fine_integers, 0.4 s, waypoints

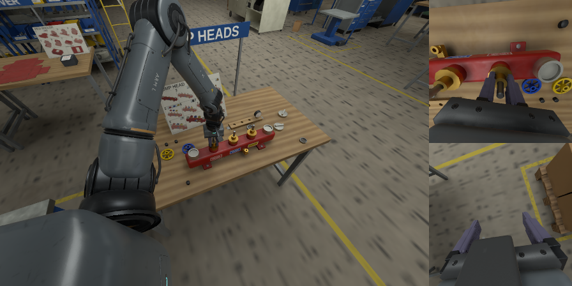R 349 -220 848, 48 0 -88, 0 -100 0, 94. L 309 564 954, 0 0 -100, -99 12 0, 25. Base. Head 75 52. Camera 180 73 1594, 16 60 -78, 96 -26 0
34897,-21978,84818,-30428,-14,-7706,9400,30887,56356,95397,-20778,23552,-66,2539,0,0,0,13053,9003

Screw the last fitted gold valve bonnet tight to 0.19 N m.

34846,-21922,84790,-30425,-12,-7698,9400,30818,56477,95597,-20779,23552,-66,4039,6,-3,1,13037,9007
